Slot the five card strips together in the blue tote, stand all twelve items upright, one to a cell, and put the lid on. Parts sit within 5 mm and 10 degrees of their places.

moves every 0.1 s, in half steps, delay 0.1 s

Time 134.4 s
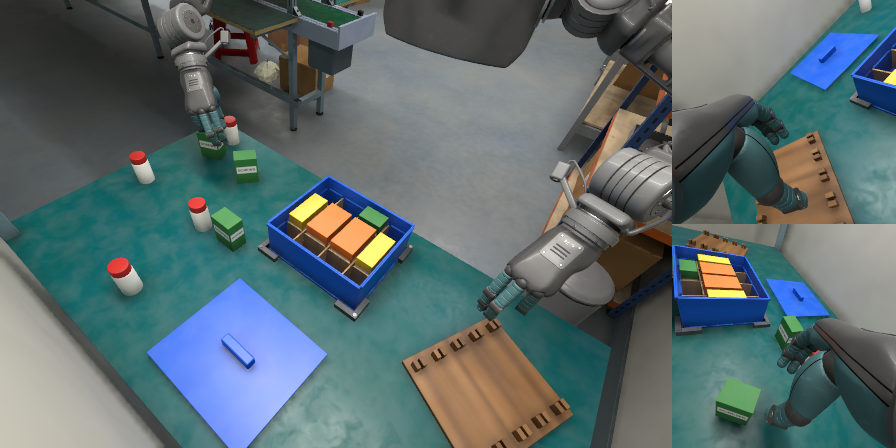C547 R442619428513599503513502401051t514514625i524579625m507580626r490540566e443531529 L573611318500600499583501556070t515496624i524411626m507411626r490460566e674560372

R506492499493502527500
hold
hold
R500500500500502500500
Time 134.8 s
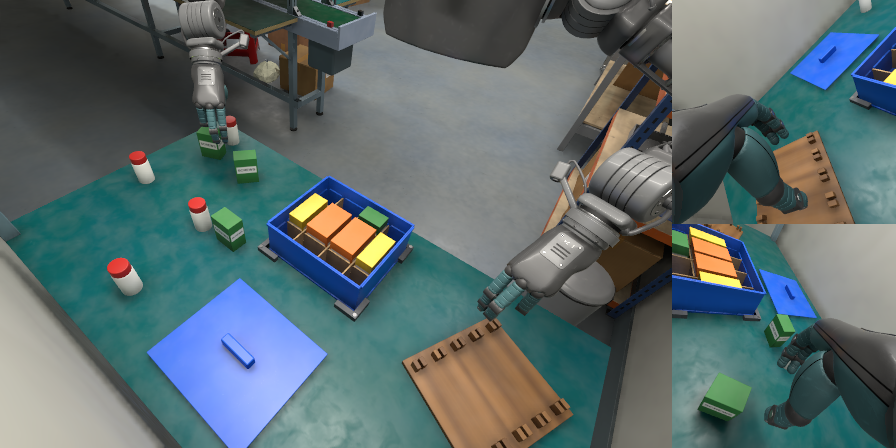C547 R442618428501600500512500401051t514514625i524579625m507580626r490540566e444524528 L573611318500600499583501556070t515496624i524411626m507411626r490460566e674560372

hold
hold
R501502502500490500500t501494500i500506500m500506500
R504502502500478500500t501490500i500510500m500510500
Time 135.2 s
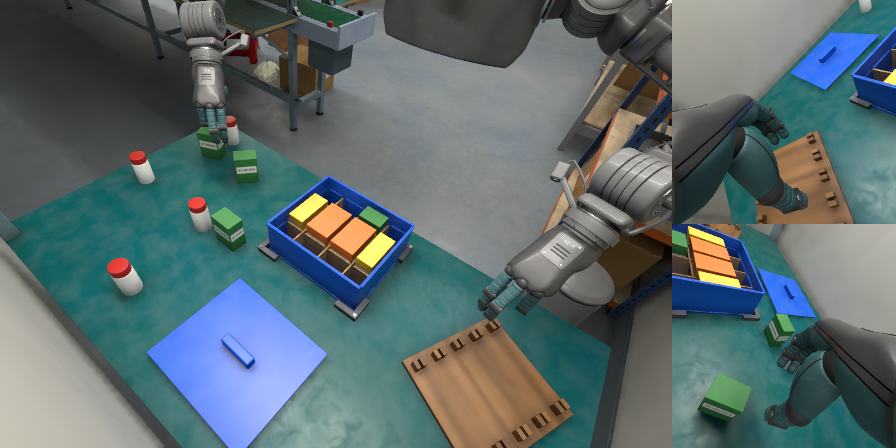C547 R442618428500600500517500401057t515511625i524583626m507583626r490540566e444524528 L573611318500600499583501556070t515496624i524411626m507411626r490460566e674560372

R507502500500464500500
R510502501501454502500
R513502502500450500500
R511502503500450500500
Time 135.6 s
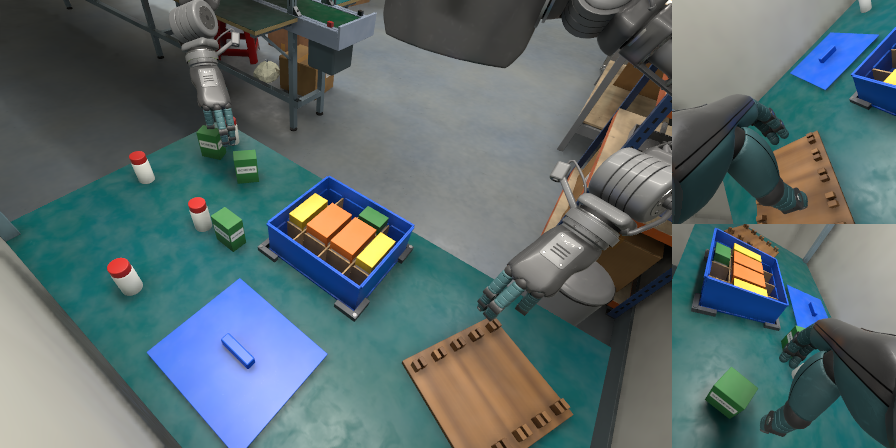C547 R445619428500600500549500413070t515504625i524589625m507589626r490540566e443534529 L573611318500600499583501556070t515496624i524411626m507411626r490460566e674560372

R511504503500450500500
R511504503500448500500
R512502505501448502500
R512502505501450502500
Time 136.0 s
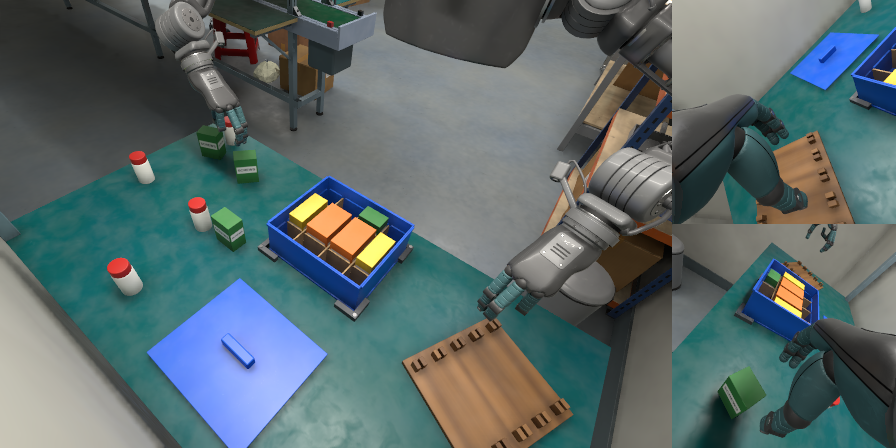C547 R447619429500600500575500434070t515504625i524589625m507590626r490540566e443549527 L573611318500600499583501556070t515496624i524411626m507411626r490460566e674560372

R511504503500450500500
R513504502502450499500
R513504502503448501500
R511502503501448502500
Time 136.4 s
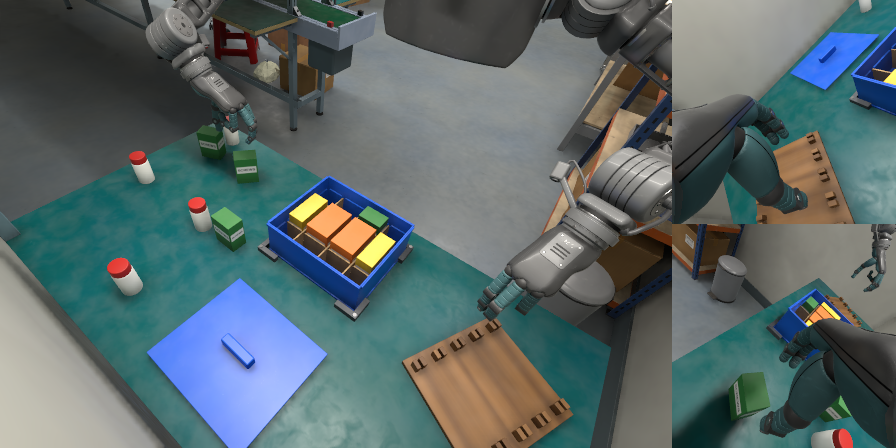C547 R450620430500600500595500468070t515504625i524589625m507590626r490540566e443562520 L573611318500600499583501556070t515496624i524411626m507411626r490460566e674560372

R511502503500450500500
R512504505502450499500
R512514505501450502500
R511524503501454502500
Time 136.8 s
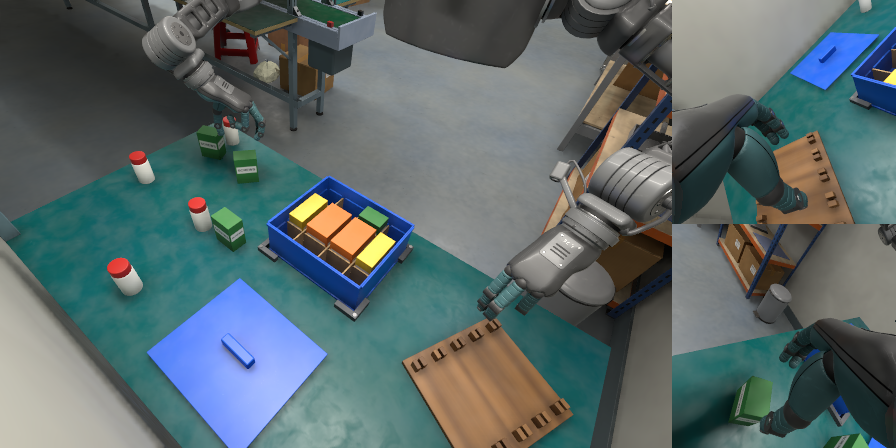C547 R452621430500600500600500506070t515504625i524589625m507590626r490540566e443570512 L573611318500600499583501556070t515496624i524411626m507411626r490460566e674560372

R508536502502470499500
R504542500500486500500
R500528500
hold
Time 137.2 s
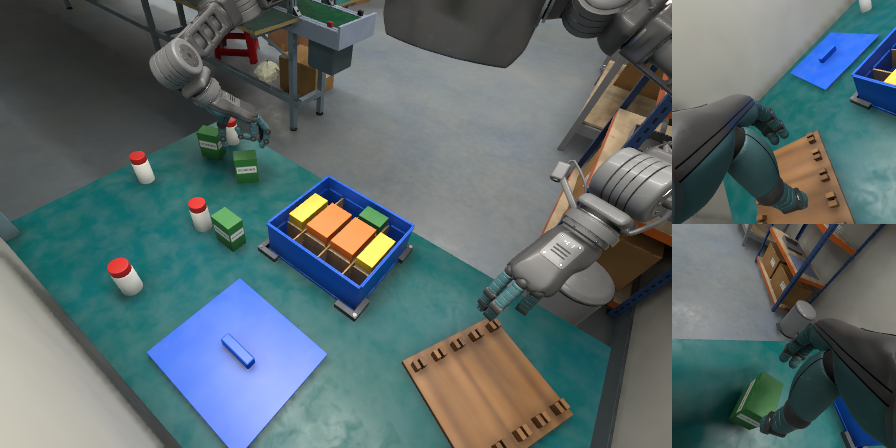C547 R453629431500600500598500521070t515504625i524589625m507590626r490540566e445574508 L573611318500600499583501556070t515496624i524411626m507411626r490460566e674560372

R500500500
hold
R500502500
R498514501
R498528501t500503500i500495500m500495500
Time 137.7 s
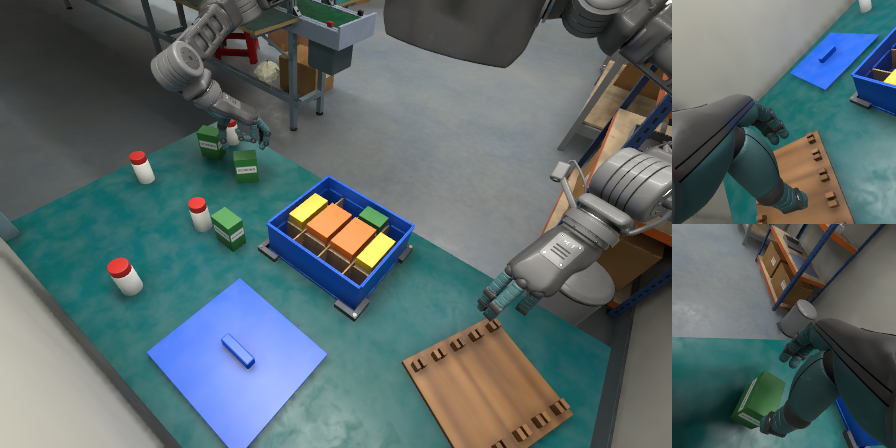C547 R453630431500600500598500521070t515504625i524589625m507590626r490540566e445574508 L573611318500600499583501556070t515496624i524411626m507411626r490460566e674560372

R500534500
R500534500t500503500i500495500m500495500
R500522500t499503500i500495500m500495500
R500510500t499503500i500495500m500495500
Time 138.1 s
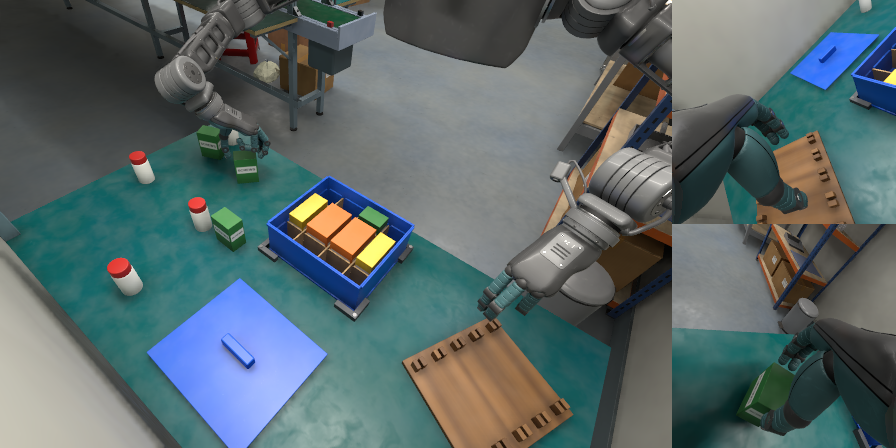C547 R453636431500600500598500521061t515507625i524583625m507584626r490540566e446577507 L573611318500600499583501556070t515496624i524411626m507411626r490460566e674560372

R500504500t500503500i500495500m500495500
Rt500503500i500495500m500495500
Rt500503500i500495500m500494500
Rt500499500i500499500m500499500
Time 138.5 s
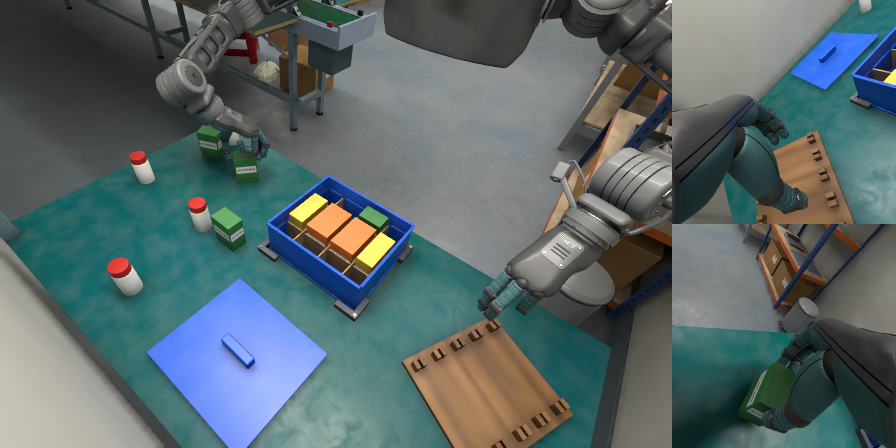C547 R453637431500600500598500521053t515509625i524578626m507578626r490540566e446577507 L573611318500600499583501556070t515496624i524411626m507411626r490460566e674560372

Rt500504500i500499500m499499499r500500499
Rt501510499i500497499m499497498r500500497
R498496501t501513499i499495499m500495498
R500478500t501511499m500495499r500500497
R502456499t500512499i499493499m500493499r500500497
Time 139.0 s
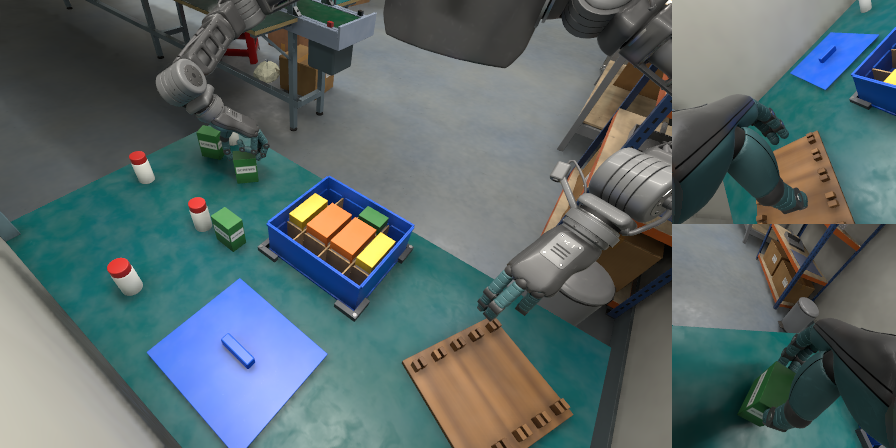C547 R453635431500600500598500521052t515511625i523578625m506578625r490540563e446576508 L573611318500600499583501556070t515496624i524411626m507411626r490460566e674560372

R508428493500504500500e488472503
R520408486500508500500r500500497
R540408477500516500500r500501497
R560424465502522499500
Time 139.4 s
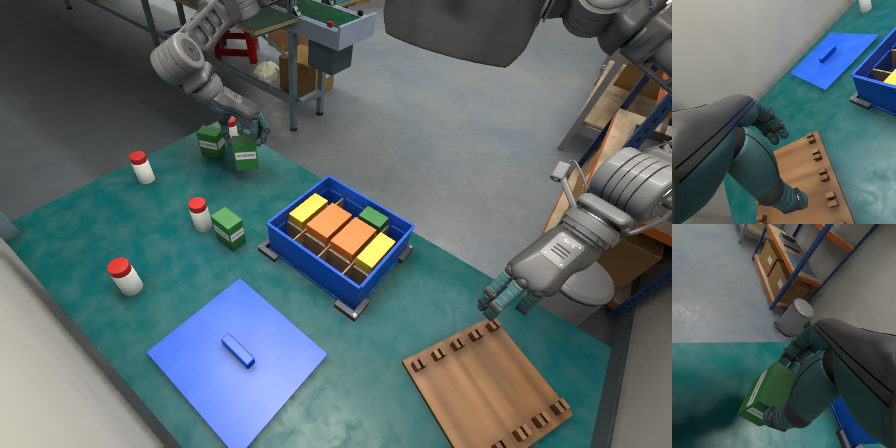C547 R456620429499600500599501516051t515511625i523577625m506577625r490540560e443571508 L573611318500600499583501556070t515496624i524411626m507411626r490460566e674560372

R577448453502530499500
R587470447499534498500r500501498
R591488445499536498500
R591500445500538500500
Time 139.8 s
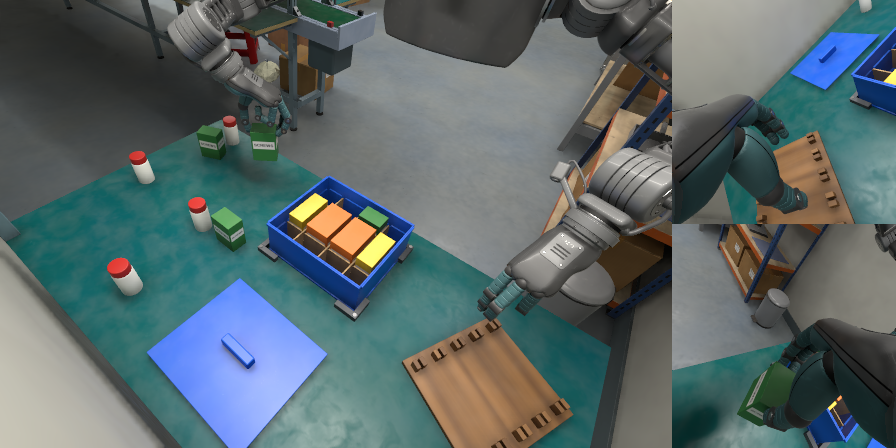C547 R476610417499600501599501490051t515511625i523577625m506577625r490542557e444575502 L573611318500600499583501556070t515496624i524411626m507411626r490460566e674560372

R592504444500538500500r500501499
R592504444499536498500
R592504444497538499500
R592504444497538499500
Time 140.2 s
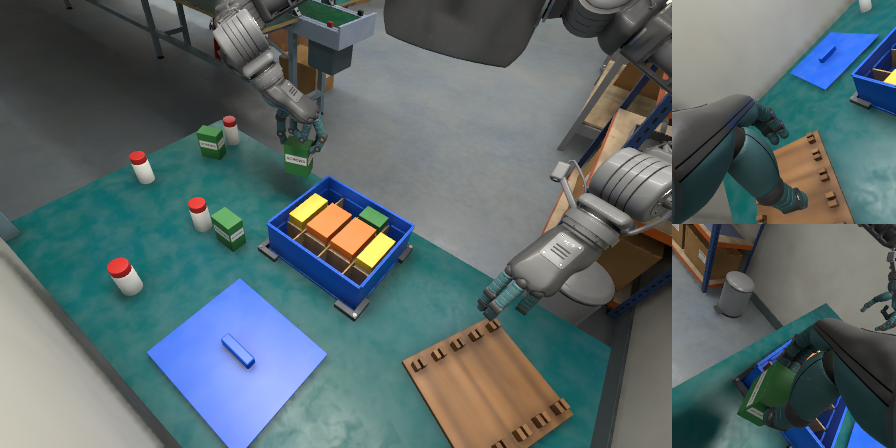C547 R496611405499600501593501462051t515511625i523577625m506577625r490543556e448583493 L573611318500600499583501556070t515496624i524411626m507411626r490460566e674560372

R592504444499536498500
R587504447500534500500
R570504457500528500500
R549502469499520498500
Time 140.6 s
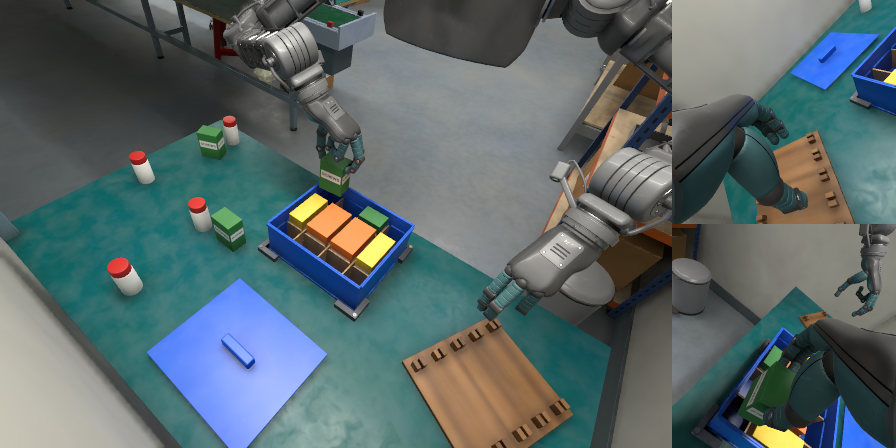C547 R513612394499600501582501442051t515511625i523577625m506577625r490543556e455590481 L573611318500600499583501556070t515496624i524411626m507411626r490460566e674560372

R524502486497512499500
R507500496498504501500
hold
Rt499512499
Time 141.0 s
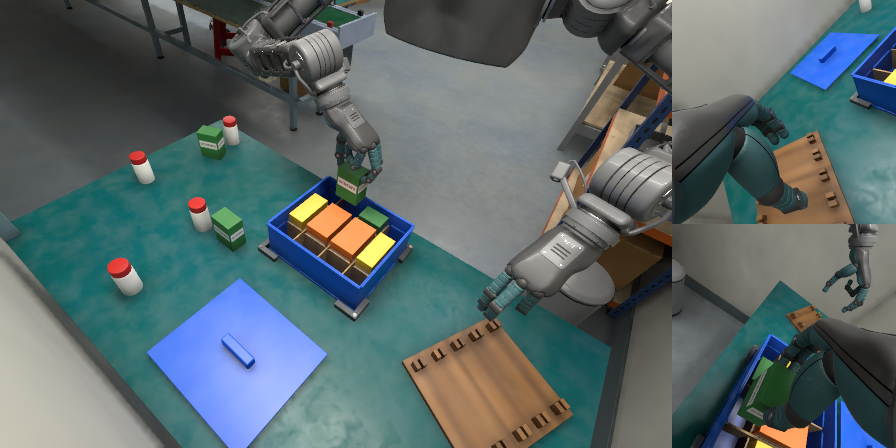C547 R518612391499600500577501436051t515511625i523577625m506577625r490543556e457591479 L573611318500600499583501556070t515496624i524411626m507411626r490460566e674560372

hold
R499506503499500503500
R501514502
R501524502499500503500
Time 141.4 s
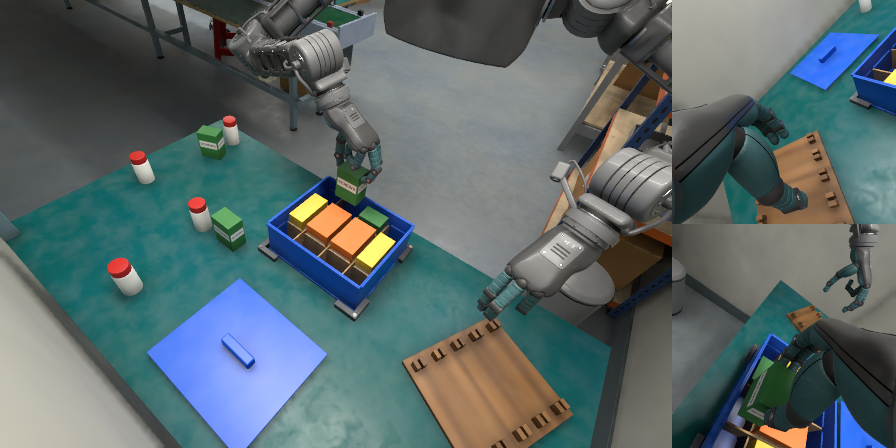C547 R518613392498600500577502437051t514511624i523577625m506578625r490543556e457592479 L573611318500600499583501556070t515496624i524411626m507411626r490460566e674560372

R500534500
R500540500
R500542500
R500544500
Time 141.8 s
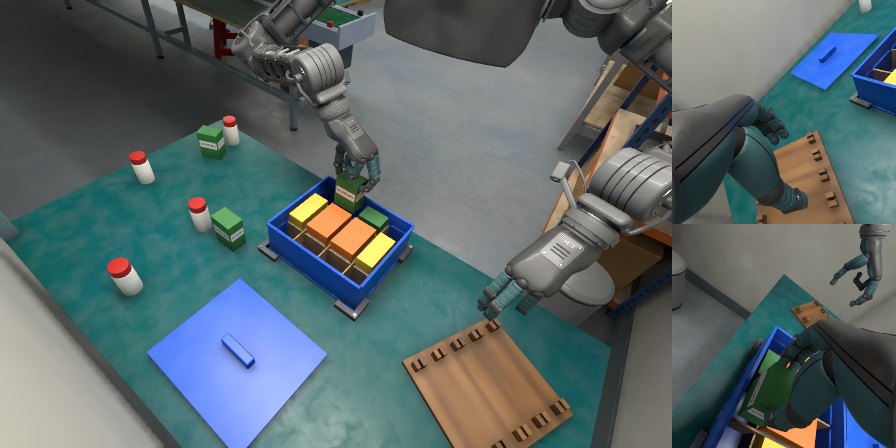C547 R518622392497600500577502437051t514511624i523577625m506578625r490543556e458594482 L573611318500600499583501556070t515496624i524411626m507411626r490460566e674560372

R500544500
R500542500
R500538500
R500530500
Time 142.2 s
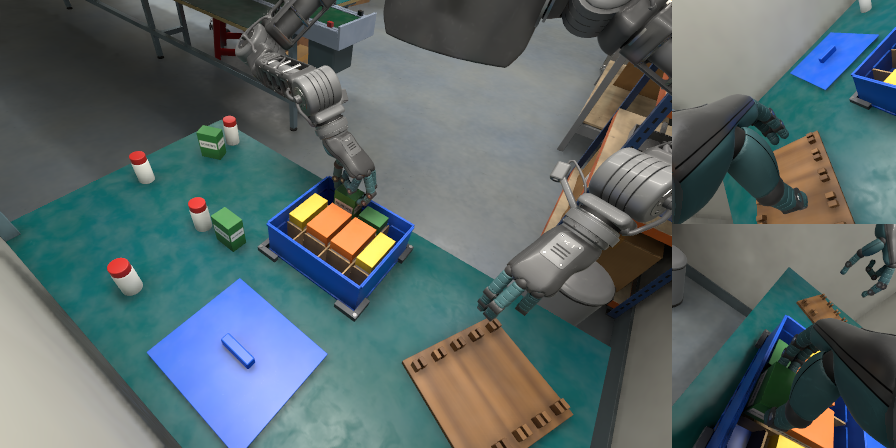C547 R518630392497600500577502437051t514511624i523577625m506578625r490543556e460596484 L573611318500600499583501556070t515496624i524411626m507411626r490460566e674560372

R500522500t501509499i500495500m500495499
R500514500t500503500i500498500m500498500
R499508498t500499500i500501500m500501500
R498506501t500497500i500504500m500504500
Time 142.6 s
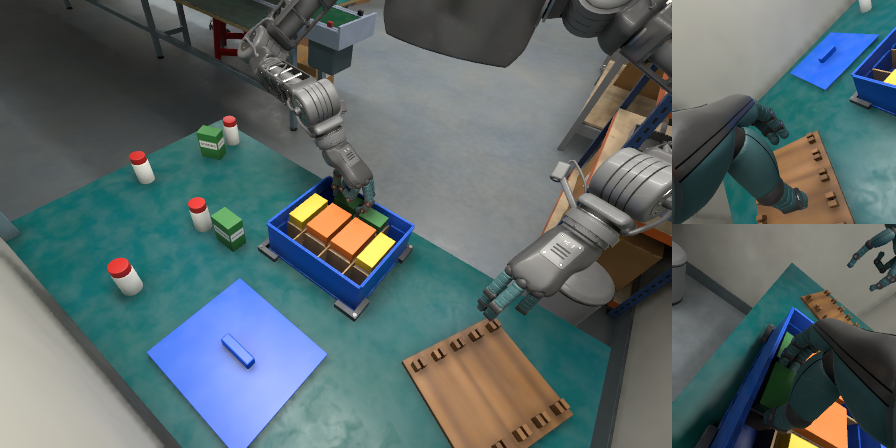C547 R518634392497600500577502437052t514510624i523577625m506577625r490543556e460596485 L573611318500600499583501556070t515496624i524411626m507411626r490460566e674560372

Rt500497500
Ri500503500m500504500
Rt500501500
R502500499t500501500m500503501
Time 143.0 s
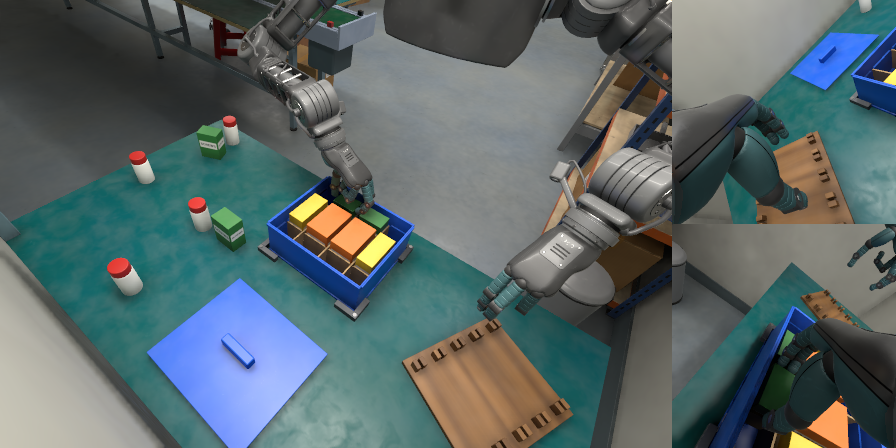C547 R517635392497600499577502437058t514507625i523581625m506580624r490543556e460596485 L573611318500600499583501556070t515496624i524411626m507411626r490460566e674560372

R500482500m500504501
R494464506500498500500t500495500i500507500m500511501r500499502
R465462523500494500500t500496500i500507500r500499505
R434474545502492499500i500506500m500505500r500499505
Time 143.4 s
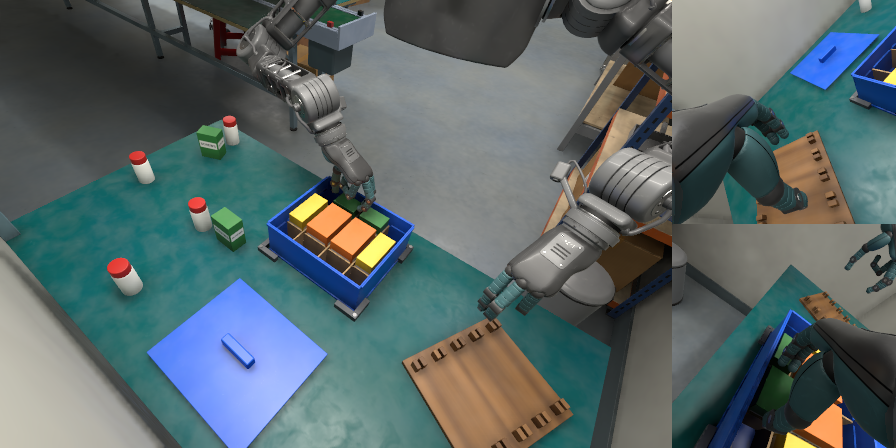C547 R516630393498600499578501438065t514506625i523585625m506587626r490542557e457594487 L573611318500600499583501556070t515496624i524411626m507411626r490460566e674560372

R414490559502490499500t501499500r500499506
R411500561502488499500r500499505
R412502560502488499500r500499504
R412502560500488500500
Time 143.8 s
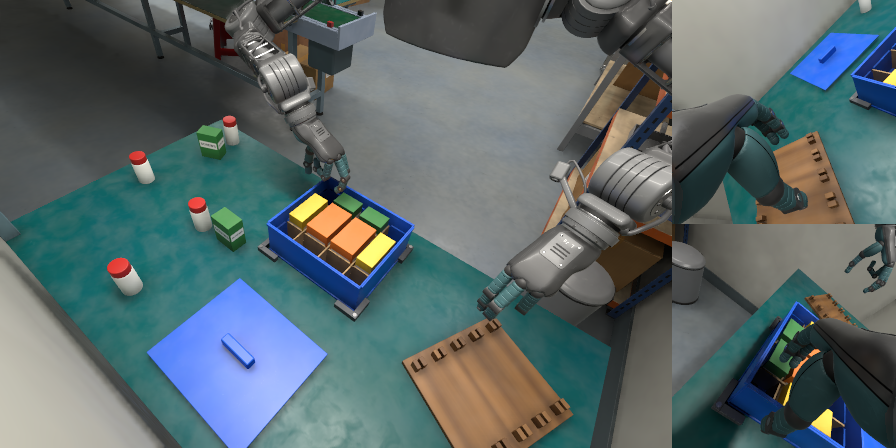C547 R498628405498600500583501444070t515504625i523589625m506590626r490541564e449583503 L573611318500600499583501556070t515496624i524411626m507411626r490460566e674560372

R411502561500488500500
R409504562502488499500
R411504561503488501500
R411502561501488502500
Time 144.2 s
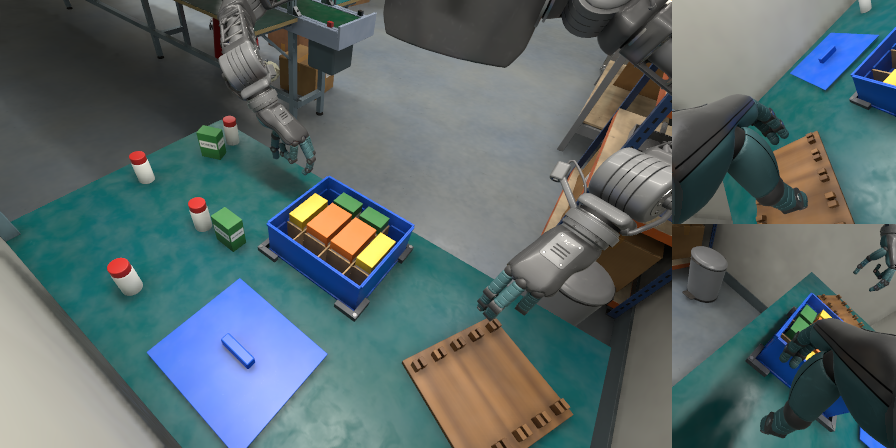C547 R478628419499600500587501452070t515504625i523589625m506590626r490540566e445569517 L573611318500600499583501556070t515496624i524411626m507411626r490460566e674560372

R411502561500488500500
R411502561502488499500
R410502560502488499500
R411502559502488499500
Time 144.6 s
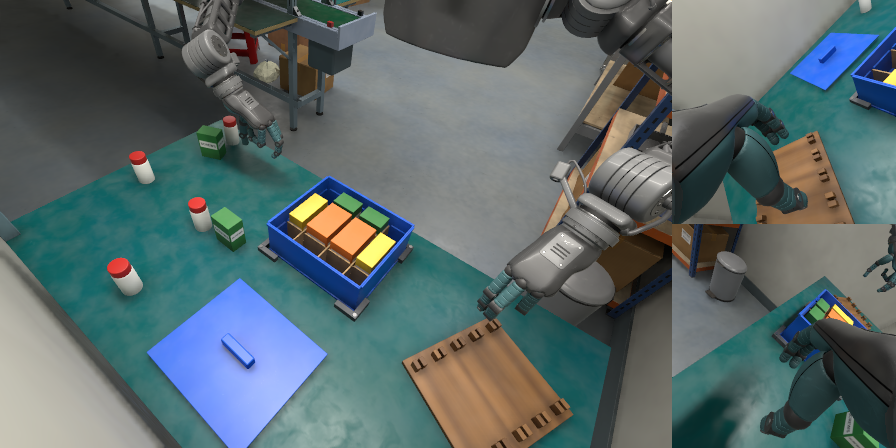C547 R459629432499600500591501460070t515504625i523589625m506590626r490540566e443556525 L573611318500600499583501556070t515496624i524411626m507411626r490460566e674560372

R411504561501488502500
R411502561501488502500
R412502560502488499500
R418502557502488499500
